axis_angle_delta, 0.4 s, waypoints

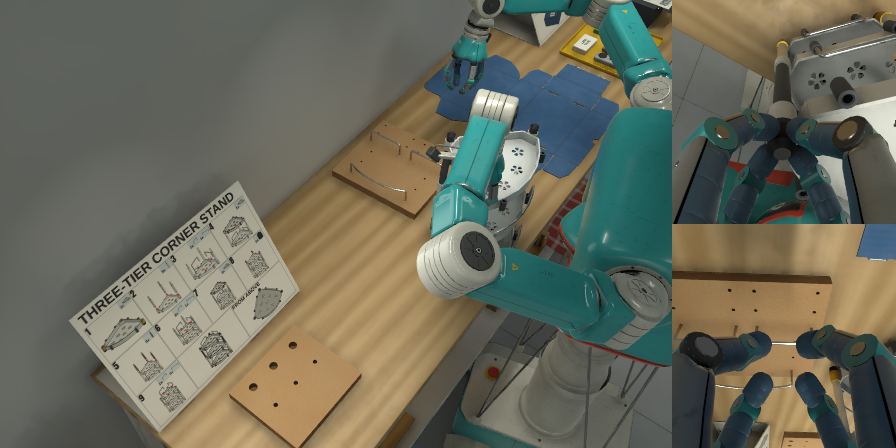R 475 -352 196, 7 30 -95, -56 80 21, 26, tips 0 -20 123, 19 0 123, 0 20 123, -19 0 123. L 333 100 310, 0 -1 -100, 87 -50 0, 12, tips 0 11 123, 13 0 123, 0 -14 122, -12 0 123. Camera 243 980 1268, 25 -58 -77, -92 -39 0

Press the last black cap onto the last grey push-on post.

right position: 0.0 0.0 -0.1; rotation: -0.01 0.14 0.99 0.5; gripper: 2.6; thumb: 0.0 0.0 0.0; index: 0.1 0.0 0.0; middle: 0.0 0.0 0.0; ring: 0.1 0.0 0.0
left position: 0.0 0.1 -0.6; rotation: 0.77 0.33 -0.55 0.2; gripper: 0.0; thumb: 0.0 -2.3 -1.7; index: -3.4 0.0 -2.8; middle: 0.0 3.2 -2.5; ring: 3.3 0.0 -2.6
